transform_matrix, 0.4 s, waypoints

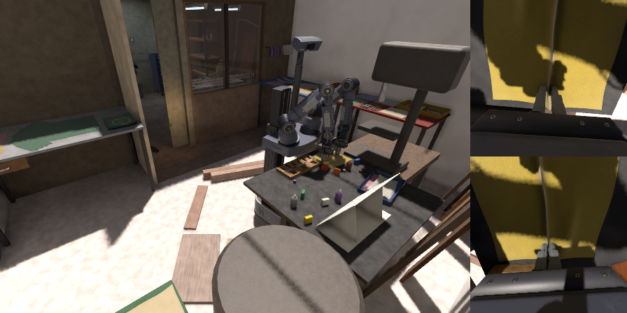R 300 -14 816, 0 0 -100, 100 -10 0, 2. L 319 171 816, 0 0 -100, -100 10 0, 10. Base. Camera 989 -1538 1759, -64 58 -51, 67 74 0
right matrix: 0.096 0.995 -0.002 0.300 0.995 -0.096 -0.004 -0.014 -0.004 -0.002 -1.000 0.816; gripper: 0.002
left matrix: -0.097 -0.995 0.000 0.319 -0.995 0.097 0.003 0.171 -0.003 0.001 -1.000 0.816; gripper: 0.010
base: 0.000 0.000 0.000

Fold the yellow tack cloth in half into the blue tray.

right matrix: 0.093 0.996 0.008 0.302 0.996 -0.093 -0.001 -0.015 -0.001 0.008 -1.000 0.813; gripper: 0.005
left matrix: -0.093 -0.996 0.008 0.319 -0.996 0.093 0.001 0.171 -0.002 -0.008 -1.000 0.814; gripper: 0.005
